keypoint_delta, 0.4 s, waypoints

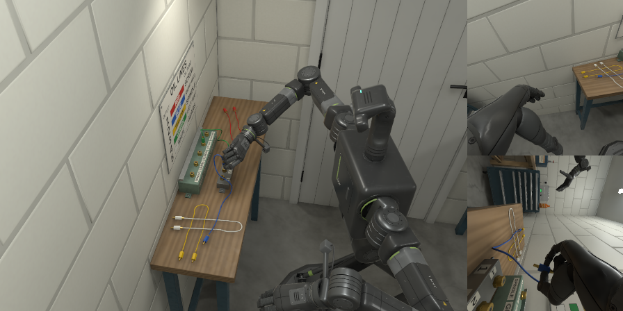R -45 1172 1187, -82 50 -27, 11 -33 -94, 1, tips 18 35 106, 20 58 107, 7 45 62, -10 43 56, -22 42 50. L 132 1040 565, -3 94 34, 100 0 8, 96, tips 15 12 123, 21 -106 124, 4 -106 125, -13 -107 122, -28 -104 102. Base. Camera 1296, 0 69 73, 100 0 0

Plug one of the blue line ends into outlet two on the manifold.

R500523566494467463503478472t501508495i500493496m500500499r500500500l500500501 L500500500500500500500500500 B500500500
